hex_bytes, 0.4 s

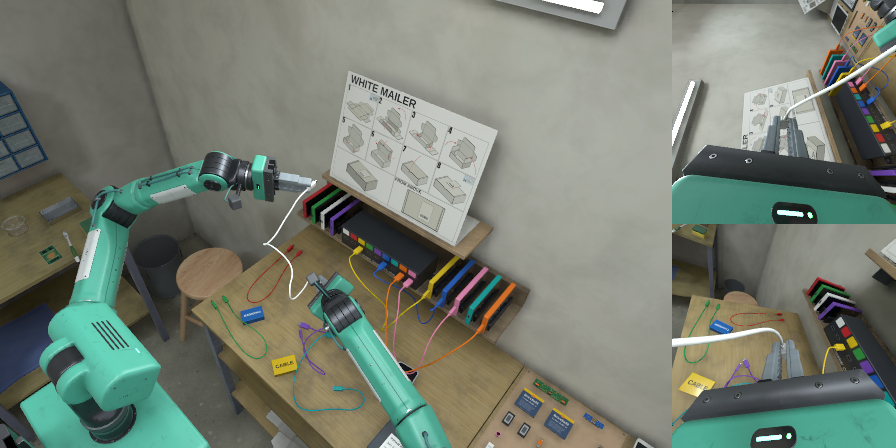R -49 953 778, -29 45 84, 64 -56 53, 8. L -74 673 837, 99 12 -10, -9 97 23, 11. Base. Camera 1256, -1 69 72, 100 1 0

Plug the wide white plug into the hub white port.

7E887999166186950BFFF72BCA278B87887774AFFF800800800
